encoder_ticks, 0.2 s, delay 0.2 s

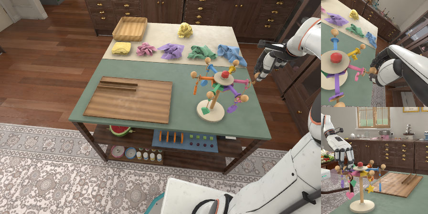R joints 16 10 99 1 40 -28, 679 -132 1100, 0 1 -100, 100 -10 0, 22, tips 21 46 175, 33 90 178, 9 89 177, -14 61 80, -31 59 72. Torso joints 523. Base. Camera 15 174 1588, 60 15 -79, 25 -97 0
2233,2164,3175,2064,2506,1725,22,21,46,175,33,90,178,9,89,177,-14,61,80,-31,59,72,523,0,0,2048

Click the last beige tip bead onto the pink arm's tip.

2235,2171,3182,2075,2485,1729,7,23,64,171,32,79,174,8,82,174,-14,62,79,-30,59,72,523,0,0,2048
